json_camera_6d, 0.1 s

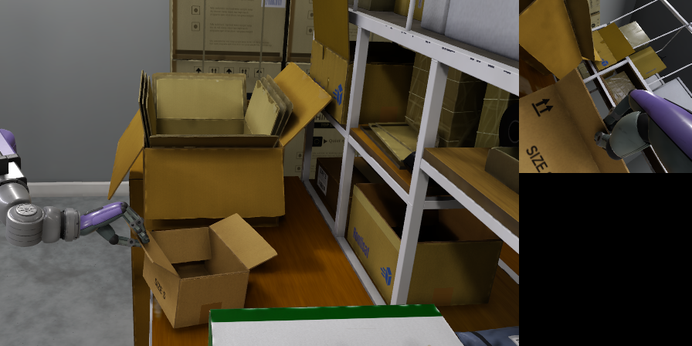R -249 140 1197, 72 63 31, 55 -78 30, 0, tips 17 41 122, 21 56 121, 9 51 124, -12 49 119, -28 52 107. Camera 766, 6 -93 -37
{"arm": {"position": [-0.249, 0.140, 1.197], "rotation": [-0.425, 0.045, 0.904, 0.553, -0.778, 0.298], "gripper": 0.000, "thumb": [0.017, 0.041, 0.122], "index": [0.021, 0.056, 0.121], "middle": [0.009, 0.051, 0.124], "ring": [-0.012, 0.049, 0.119], "little": [-0.028, 0.052, 0.107]}}

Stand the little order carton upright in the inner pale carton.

{"arm": {"position": [-0.249, 0.139, 1.197], "rotation": [-0.424, 0.043, 0.905, 0.554, -0.778, 0.297], "gripper": 0.000, "thumb": [0.016, 0.057, 0.114], "index": [0.020, 0.052, 0.120], "middle": [0.005, 0.042, 0.120], "ring": [-0.012, 0.049, 0.119], "little": [-0.028, 0.052, 0.107]}}
